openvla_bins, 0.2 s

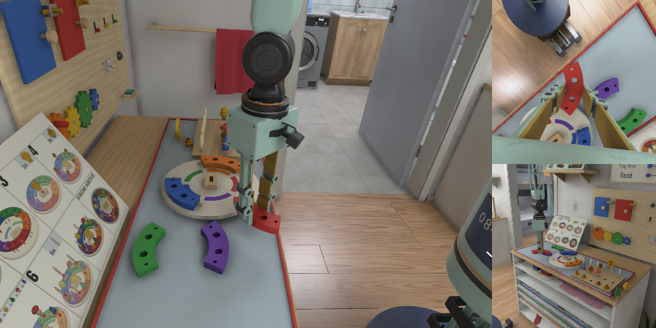R 21 100 730, -6 85 52, -72 33 -62, 44. Base. Camera 557, 6 -85 -52

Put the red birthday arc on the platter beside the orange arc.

127 120 142 131 80 98 51 128 128 128
